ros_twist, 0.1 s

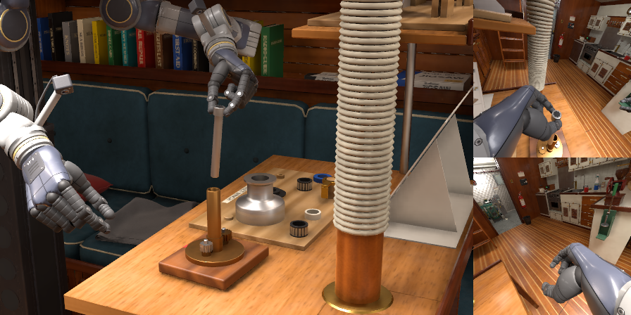R 519 -469 1083, 61 36 -71, 50 -87 -1, 20, tips 15 23 124, 15 71 125, 6 43 74, -10 41 66, -21 39 59. L 520 -108 1169, -4 -70 -71, -100 6 1, 6, tips 18 -32 124, 15 -61 125, 7 -45 63, -10 -43 56, -22 -42 51. Base. Camera 1082 -1165 1440, -43 85 -29, 89 45 -1

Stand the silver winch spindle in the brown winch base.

right_twist: {linear: {x: 0.000, y: 0.000, z: 0.000}, angular: {x: 0.00, y: 0.00, z: 0.00}}
right_gripper: {position: 0.019}
right_thumb: {thumb_x: 0.000, thumb_y: 0.000, thumb_z: 0.000}
right_index: {index_x: 0.000, index_y: 0.000, index_z: 0.000}
right_middle: {middle_x: 0.000, middle_y: 0.000, middle_z: 0.000}
right_ring: {ring_x: 0.000, ring_y: 0.000, ring_z: 0.000}
right_little: {little_x: 0.000, little_y: 0.000, little_z: 0.000}
left_twist: {linear: {x: -0.009, y: -0.071, z: -0.018}, angular: {x: -0.05, y: -0.02, z: -0.22}}
left_gripper: {position: 0.000}
left_thumb: {thumb_x: 0.000, thumb_y: 0.000, thumb_z: 0.000}
left_index: {index_x: 0.000, index_y: 0.000, index_z: 0.000}
left_middle: {middle_x: 0.000, middle_y: 0.000, middle_z: 0.000}
left_ring: {ring_x: 0.000, ring_y: 0.000, ring_z: 0.000}
left_little: {little_x: 0.000, little_y: 0.000, little_z: 0.000}
cmd_vel: {linear: {x: 0.000, y: 0.000}, angular: {z: 0.00}}
